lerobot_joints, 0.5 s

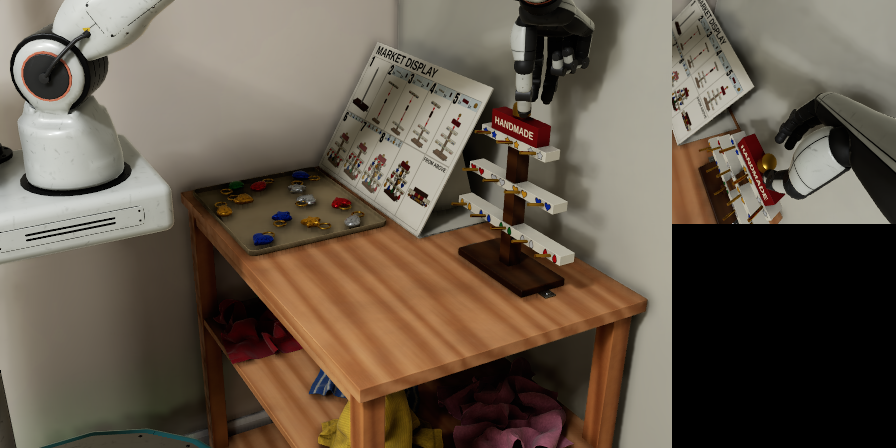R joints 30 46 56 19 76 -101, 769 -246 316, 5 3 -100, 81 58 5, 50, tips 26 27 177, 34 98 178, 9 98 178, -14 57 94, -30 56 85. Torso joints 567. Camera -145 -1335 726, 41 81 -42, 89 -45 -1
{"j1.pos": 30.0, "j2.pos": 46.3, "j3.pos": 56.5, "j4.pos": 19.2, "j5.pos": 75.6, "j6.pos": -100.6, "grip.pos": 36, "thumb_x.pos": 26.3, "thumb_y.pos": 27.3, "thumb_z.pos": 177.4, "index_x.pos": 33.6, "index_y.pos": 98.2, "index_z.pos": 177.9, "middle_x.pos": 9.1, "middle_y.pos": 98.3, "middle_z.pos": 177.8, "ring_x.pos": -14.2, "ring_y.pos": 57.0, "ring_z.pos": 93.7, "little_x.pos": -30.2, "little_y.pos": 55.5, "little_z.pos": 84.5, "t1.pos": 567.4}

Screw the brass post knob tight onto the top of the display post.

{"j1.pos": 30.1, "j2.pos": 44.7, "j3.pos": 59.6, "j4.pos": 20.3, "j5.pos": 74.3, "j6.pos": -100.8, "grip.pos": 23, "thumb_x.pos": 24.6, "thumb_y.pos": 34.7, "thumb_z.pos": 176.3, "index_x.pos": 33.6, "index_y.pos": 96.2, "index_z.pos": 177.9, "middle_x.pos": 9.1, "middle_y.pos": 96.3, "middle_z.pos": 177.8, "ring_x.pos": -14.3, "ring_y.pos": 57.0, "ring_z.pos": 93.4, "little_x.pos": -29.9, "little_y.pos": 55.6, "little_z.pos": 84.4, "t1.pos": 567.3}
